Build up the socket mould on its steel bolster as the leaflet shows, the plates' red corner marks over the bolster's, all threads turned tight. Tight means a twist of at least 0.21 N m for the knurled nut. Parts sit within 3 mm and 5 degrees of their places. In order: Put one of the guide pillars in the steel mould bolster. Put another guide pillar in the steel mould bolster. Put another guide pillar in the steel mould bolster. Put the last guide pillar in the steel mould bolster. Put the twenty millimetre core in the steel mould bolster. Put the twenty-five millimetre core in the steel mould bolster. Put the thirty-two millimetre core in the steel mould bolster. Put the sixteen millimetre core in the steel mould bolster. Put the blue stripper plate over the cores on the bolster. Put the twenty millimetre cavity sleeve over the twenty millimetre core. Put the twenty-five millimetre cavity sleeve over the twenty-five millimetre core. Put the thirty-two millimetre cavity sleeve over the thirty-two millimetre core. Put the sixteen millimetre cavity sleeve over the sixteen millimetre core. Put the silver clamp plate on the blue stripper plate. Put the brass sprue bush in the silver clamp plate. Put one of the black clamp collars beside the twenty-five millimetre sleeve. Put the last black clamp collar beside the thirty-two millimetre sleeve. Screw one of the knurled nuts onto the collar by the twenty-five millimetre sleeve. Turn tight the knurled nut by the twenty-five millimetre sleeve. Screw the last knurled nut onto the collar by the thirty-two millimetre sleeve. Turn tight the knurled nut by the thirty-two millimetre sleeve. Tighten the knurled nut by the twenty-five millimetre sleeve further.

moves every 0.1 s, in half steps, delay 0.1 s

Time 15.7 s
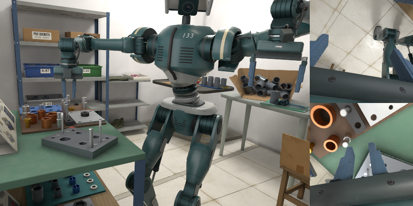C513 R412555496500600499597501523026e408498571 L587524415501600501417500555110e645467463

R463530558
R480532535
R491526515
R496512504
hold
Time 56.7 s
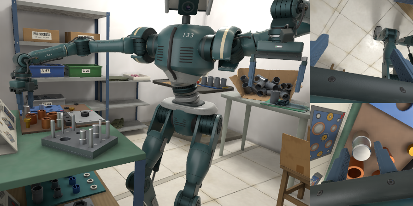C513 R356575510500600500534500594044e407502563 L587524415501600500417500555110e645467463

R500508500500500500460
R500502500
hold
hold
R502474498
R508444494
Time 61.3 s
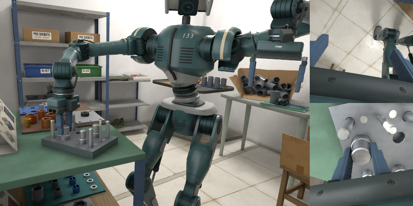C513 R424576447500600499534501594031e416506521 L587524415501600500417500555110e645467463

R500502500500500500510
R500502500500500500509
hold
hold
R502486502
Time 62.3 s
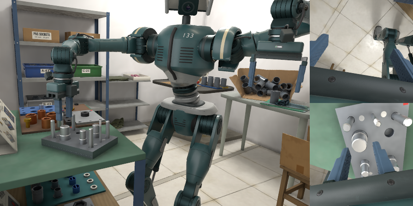C513 R423561450499600499533501594040e414500524 L587524415501600501417500555110e645467463

R454466585502484498500
R451486591502484498500
R449504595502484500500
R451516595500484500500
R455528589500484500500
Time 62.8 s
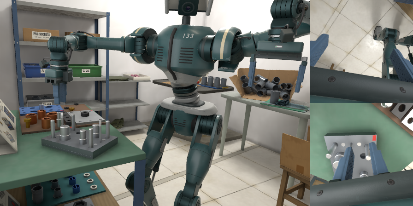C513 R410556474499600499519501598028e407496547 L587524415501600501417500555110e645467463

R456540580502486500500
R467544562502490500500
R482542535500494498500
R493530514
R496514504
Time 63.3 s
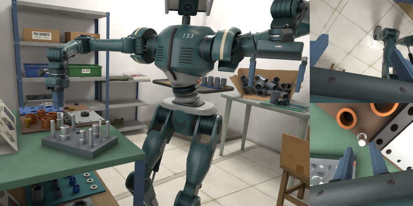C513 R402566490500600499509501600028e407499565 L587524415501600500417500555110e645467463

hold
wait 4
R502500498
hold
hold
hold
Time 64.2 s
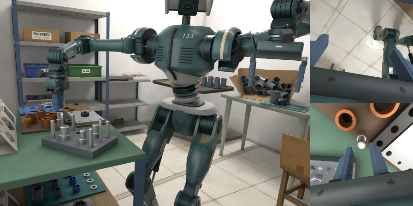C513 R402567490500600499509501600028e407500565 L587524415501600500417500555110e645467463

R498522502502500502500
R498540502
R500544500
R500536500500500500472
R500522502
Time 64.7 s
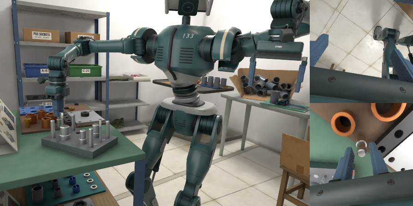C513 R402575490500600500509500600028e407502563 L587524415501600500417500555110e645467463

R500508500
hold
hold
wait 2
R504472496500502500500e498482502
R511442489500506500500 Le500498500
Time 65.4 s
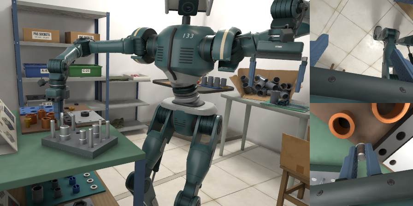C513 R402576490500600500509500600015e407503563 L587524415501600500417500555110e645467463

R529420472500518500500e499480486
R546416460500528500500e496482470
R557426451500534500500
R561438445500536500500
R563456443500538500500
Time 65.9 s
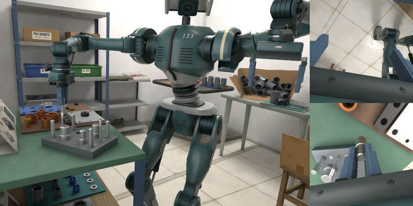C513 R411557482500600500528500596015e406496557 L587524415501600501417500555110e645468463

R563472443500540500500
R561496445500538500500
R557522449500534500500
R542556462498526500500
R525580479498516500500
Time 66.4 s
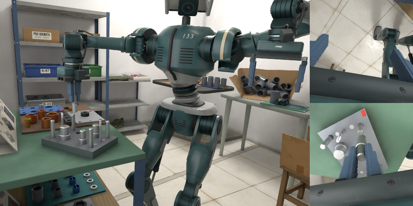C513 R427552469500600501557500582015e408495539 L587524415501600500417500555110e645468463

R512572491
R504550498500502498500
R500530500e502506496
R498514500
R498504500
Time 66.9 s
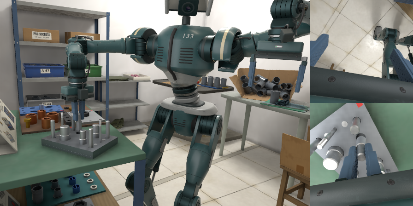C513 R432569464500600500566499575015e410502535 L587524415501600500417500555110e645467463

hold
hold
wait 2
R502506500500500502500
R502514502
R502522502
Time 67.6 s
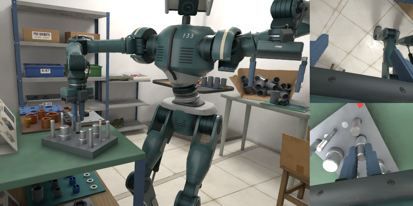C513 R431570464500600500566500575015e410502534 L587524415501600500417500555110e645467463

R500524500
R500522500
R500516500
hold
hold
